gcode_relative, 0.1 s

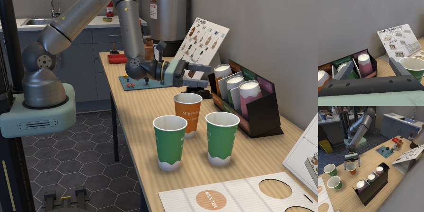R 553 -285 203, 89 -46 -6, -46 -88 -13, 102. Camera 180 -1163 502, 23 89 -39, 97 -25 0

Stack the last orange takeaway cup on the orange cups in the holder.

G91 G1 X-20.8 Y1.3 Z-6.1 A-0.1 B2.2 C3.1 S105.9
